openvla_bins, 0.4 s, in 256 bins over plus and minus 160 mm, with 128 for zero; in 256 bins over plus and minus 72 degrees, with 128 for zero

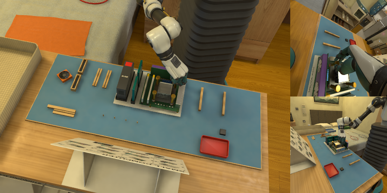R 131 -69 1274, -4 55 84, 81 51 -29, 9, tips 14 34 124, 24 57 125, 6 58 125, -10 40 62, -21 40 55. Base. Camera 1113, 5 -55 -83

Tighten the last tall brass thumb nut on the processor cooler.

128 128 128 125 161 178 0 128 129 127 128 127 128 128 127 128 128 129 125 127 128 126 128 128 128
